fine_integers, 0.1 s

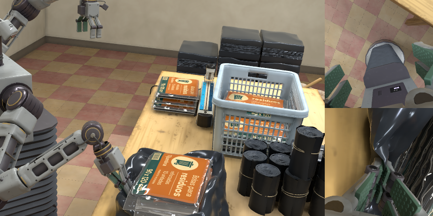R 226 -695 854, 36 -44 -83, 53 -63 56, 2. L 428 -35 1224, 0 0 -100, 0 -100 0, 112. Camera -542 -1803 1713, 58 72 -38, 80 -60 8
22598,-69492,85436,24097,8742,2649,238,42796,-3484,122387,-31394,-8,28,11200

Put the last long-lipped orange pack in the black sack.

22299,-69274,86146,24102,8741,2650,499,42806,-3482,122386,-31405,-9,12,11200
